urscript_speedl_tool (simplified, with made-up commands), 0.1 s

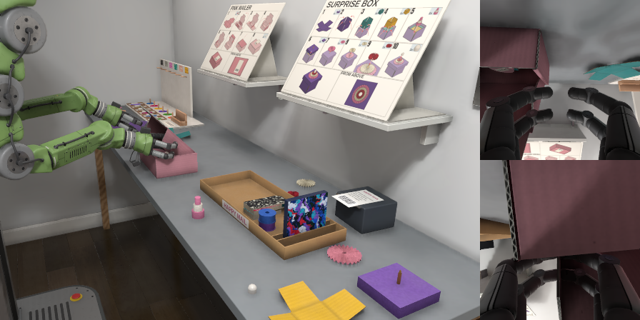R -220 436 1381, 88 28 38, -37 -9 92, 0, tips 19 -8 130, 18 6 130, -18 6 131, -18 -8 130. L -391 414 1578, 76 51 40, -46 0 89, 20, tips 19 18 130, 18 -18 131, -18 -18 131, -18 18 131. Base. Camera 533, 0 33 95, 100 -1 0

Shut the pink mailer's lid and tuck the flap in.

right: speedl(in_tool([0.000, 0.000, 0.000, 0.00, 0.00, 0.00]), a=5)
right: rq_move(255)
right: set_thumb([0.000, 0.000, 0.000])
right: set_index([0.000, 0.000, 0.000])
right: set_middle([0.000, 0.000, 0.000])
right: set_ring([0.000, 0.000, 0.000])
left: speedl(in_tool([-0.164, 0.032, -0.079, 0.07, 0.95, 0.07]), a=5)
left: rq_move(214)
left: set_thumb([0.000, 0.000, 0.000])
left: set_index([0.000, 0.000, 0.000])
left: set_middle([0.000, 0.000, 0.000])
left: set_ring([0.000, 0.000, 0.000])
set_base([0.000, 0.000, 0.00])
